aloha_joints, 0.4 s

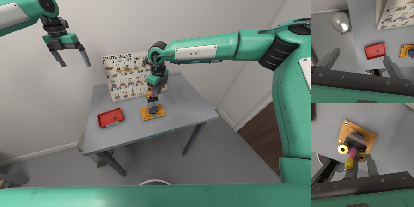R joints 112 19 -107 96 -70 79 21, 565 -19 165, 0 0 -100, 78 -63 0, 22. L joints 124 50 -109 83 110 -100 31, 625 378 302, 0 0 -100, 0 -100 0, 110. Torso joints 588. Camera 136 0 530, 69 -1 -72, -1 -100 0
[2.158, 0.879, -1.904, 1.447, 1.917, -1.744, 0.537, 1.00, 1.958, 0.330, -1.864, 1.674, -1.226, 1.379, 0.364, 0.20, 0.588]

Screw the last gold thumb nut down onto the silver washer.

[2.158, 0.879, -1.904, 1.447, 1.917, -1.744, 0.537, 1.00, 1.903, 0.342, -1.797, 1.662, -1.273, 1.435, -0.213, 0.34, 0.588]
